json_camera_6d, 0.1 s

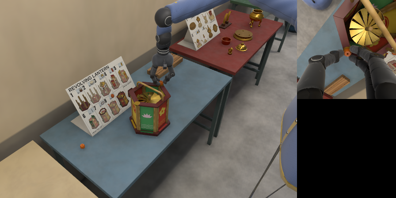R 73 -101 1394, 0 76 66, -100 3 -3, 14, tips 0 -18 176, 15 19 177, -15 18 177. Base. Camera 1078, 0 -76 -65
{"arm": {"position": [0.073, -0.101, 1.394], "rotation": [0.043, 0.655, -0.755, -0.999, 0.026, -0.035], "gripper": 0.014, "thumb": [0.000, -0.018, 0.176], "index": [0.015, 0.019, 0.177], "middle": [-0.015, 0.018, 0.177]}, "base": [0.000, 0.000, 0.000]}

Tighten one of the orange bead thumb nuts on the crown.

{"arm": {"position": [0.070, -0.099, 1.392], "rotation": [-0.342, 0.615, -0.710, -0.940, -0.225, 0.258], "gripper": 0.000, "thumb": [0.000, -0.012, 0.173], "index": [0.015, 0.016, 0.177], "middle": [-0.015, 0.016, 0.176]}, "base": [0.000, 0.000, 0.000]}
